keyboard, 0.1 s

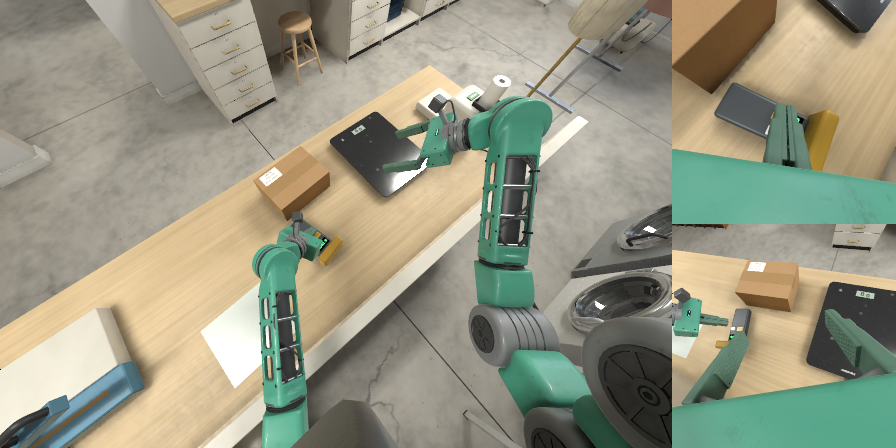R 152 468 384, -70 65 29, 37 -2 93, 104. L -69 677 243, 27 74 61, 91 0 -41, 0. Camera 776, 0 93 36, 100 0 0

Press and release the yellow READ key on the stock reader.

L> a5 r20 s10 z39
